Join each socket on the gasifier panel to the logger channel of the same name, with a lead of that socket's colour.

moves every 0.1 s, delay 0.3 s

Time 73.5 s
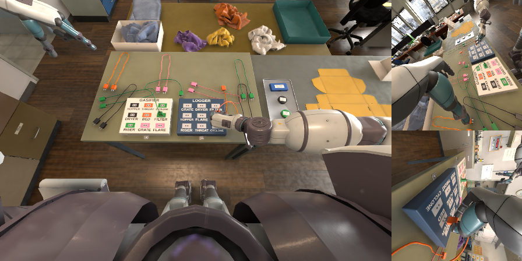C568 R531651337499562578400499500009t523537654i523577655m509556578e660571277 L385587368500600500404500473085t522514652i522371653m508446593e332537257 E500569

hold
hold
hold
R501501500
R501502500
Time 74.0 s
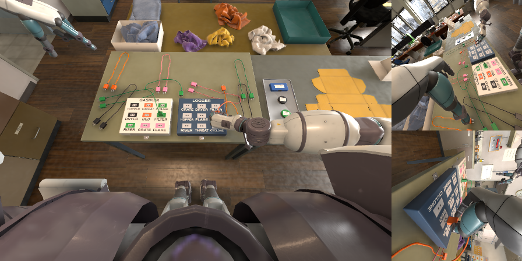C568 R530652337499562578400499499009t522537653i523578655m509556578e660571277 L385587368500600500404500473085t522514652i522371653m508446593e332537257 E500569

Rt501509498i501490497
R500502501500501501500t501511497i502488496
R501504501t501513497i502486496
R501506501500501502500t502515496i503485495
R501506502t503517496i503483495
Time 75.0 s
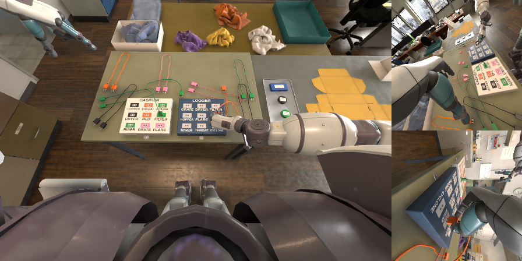C568 R531654337498562579400496501008t522538653i524577655m509556578e660573276 L385587368500600500404500473085t522514652i522371653m508446593e332537257 E500569

hold
R501506502
hold
hold
Rt506517495i503481494
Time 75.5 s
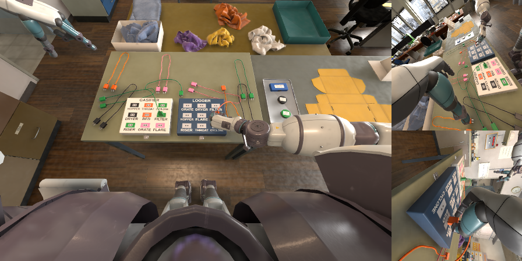C568 R531655337498561579400494502008t520538653i523578655m509556578e660574275 L385587368500600500404500473085t522514652i522371653m508446593e332537257 E500569

hold
hold
hold
hold
R501505502
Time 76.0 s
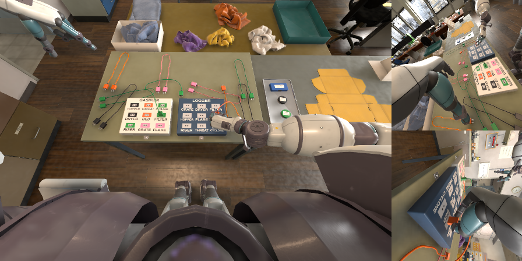C568 R531656337498562579400494502008t521538653i523578655m509556578e660575275 L385587368500600500404500473085t522514652i522371653m508446593e332537257 E500569

R501506502500501501500
R501506502
hold
R501505502499500500500
hold
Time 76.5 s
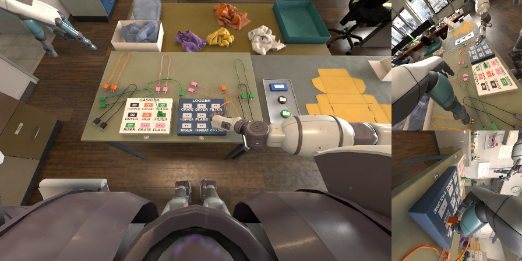C568 R531656337498561579400493503008t521538653i523578655m509556578e660575275 L385587368500600500404500473085t522514652i522371653m508446593e332537257 E500569

hold
hold
Rt507517495
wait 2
Rt507516496i503482495
R501504502t503508499i501491498
R501502501500500500500t499500500i500499500
R501501501t500499500i500501500
R500499502500501500500
R499494504497505500500t501499500
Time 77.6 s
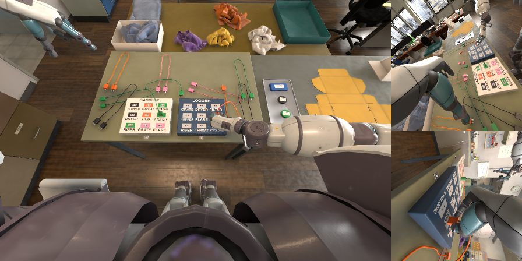C568 R531656337498562579400493503009t521538653i523578655m509556578e660575274 L385587368500600500404500473085t522514652i522371653m508446593e332537257 E500569

R498488506493509500500t500498500i500501500e495495515
R497481508490512501500t500495499i499505499m500500502e494492520
R497476510488514501500t500495500i499506499m500499507e493491522
R497474509488515502500i499504500m500498509e492492523
R496472510489515502500m500499509
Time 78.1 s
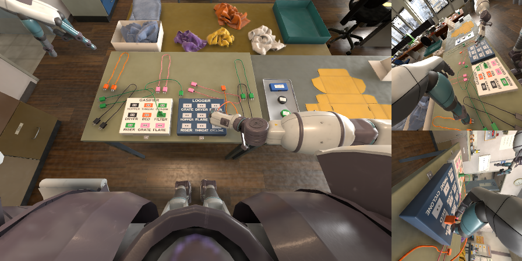C568 R531652339505567574401493512012t521535653i523581655m509556578e659574277 L385587368500600500404500473085t522514652i522371653m508446593e332537257 E500569

R494475512488515503500m500500503
R492477516489515504500m500500503
R489483520489514504500m500500503
R488490523489514505500
R487494525490515505500m499501503
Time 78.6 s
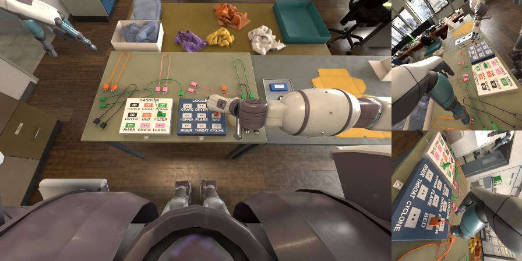C568 R529639344519582554409494541019t521531653i522586655m509554589e655570289 L385587368500600500404500473085t522514652i522371653m508446593e332537257 E500569

R487498524491515506500e480503525
R487499523491515507500m500500501
R488499522491515507500
R488500521492514508500
R488500522492514509500
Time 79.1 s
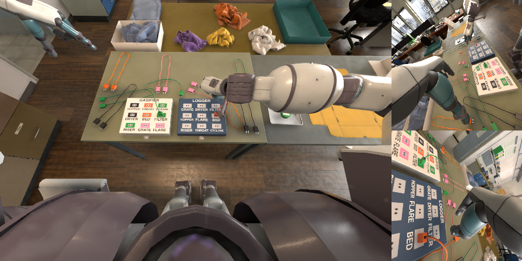C568 R522635355521593531424496565019t521531653i522586655m508555593e645570303 L385587368500600500404500473085t522514652i522371653m508446593e332537257 E500569

R488500522493515509500
R489500522494515509500e487506510
R489500521494514510500
R489500522495514510500
R490504522495515510500
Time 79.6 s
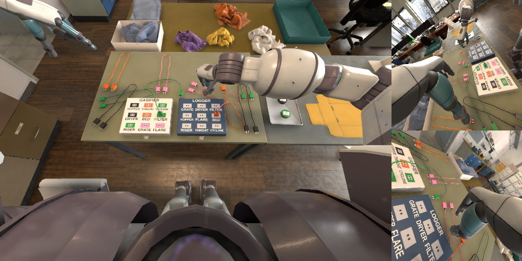C568 R515635366512599511446497584019t521531653i522586655m509554593e636574311 L385587368500600500404500473085t522514652i522371653m508446593e332537257 E500569

R490506522496515511500
R490510521496515511500
R491514520497514511500
R493518517498514512500e493519496
R495522513499515512500e495520492
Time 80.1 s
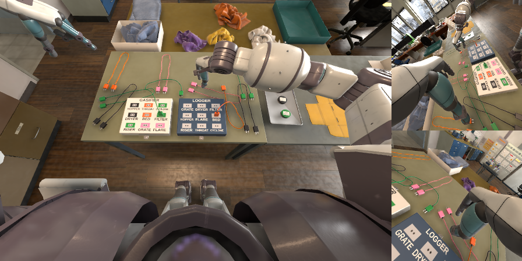C568 R508637378493600499472499596019t521531653i522586655m509554593e630580315 L385587368500600500404500473085t522514652i522371653m508446593e332537257 E500569

R496525510500515512500
R497525507500514512500
R500528503500514512500
R501528501501515512500
R501524500502515512500
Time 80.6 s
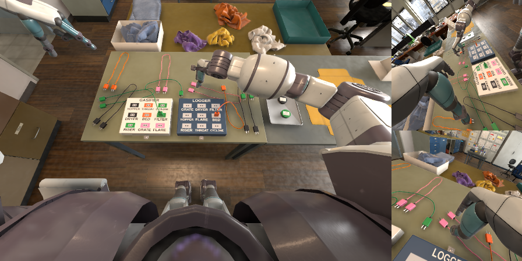C568 R504648386471596499499500600019t521531653i522586655m509554593e626591312 L385587368500600500404500473085t522514652i522371653m508446593e332537257 E500569

R500521500503515511500e497525479
R500515499503512509500
R500509499502509507500
R500504499501505504500
R500503499501502501500
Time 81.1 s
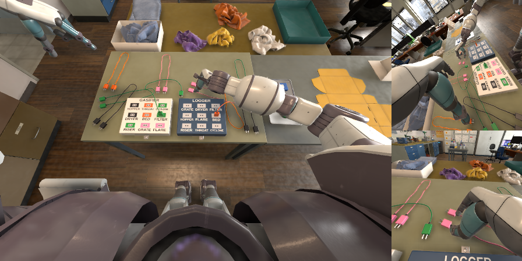C568 R504660387453587511526502597019t521531653i522586655m509554593e624605301 L385587368500600500404500473085t522514652i522371653m508446593e332537257 E500569

R500501500501501500500
R500501500
hold
hold
hold
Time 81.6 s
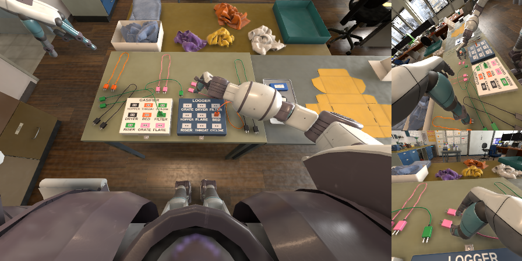C568 R504662387449585516532501595019t521531653i522586655m509554593e623610297 L385587368500600500404500473085t522514652i522371653m508446593e332537257 E500569

R492508501501501504500
R486516502502501508500
R487519501503501509500
R493515502503502507500
R497510500502501505500
R499505500
